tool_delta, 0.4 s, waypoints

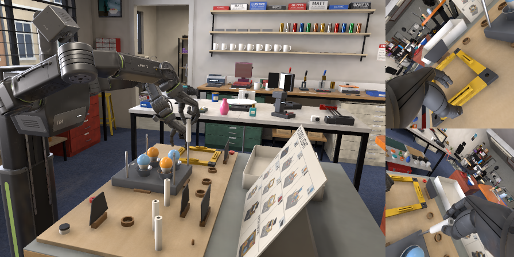R -9 253 1049, 3 100 -4, 96 -2 28, 10, tips 12 27 104, 20 49 105, 5 51 105, -8 36 47, -18 35 43. L -51 419 1270, 0 100 0, -97 0 26, 50, tips 12 -8 104, 20 -70 105, 5 -70 105, -8 -34 56, -18 -32 50. Base. Camera 476, 1 26 97, 100 -3 0

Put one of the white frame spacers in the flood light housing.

R500500508500502500490t500509497i499497499m500495498r500500500l500499501 L500500500500500500499t500500500i500500500m500500500r500500499l500500500 B500500500
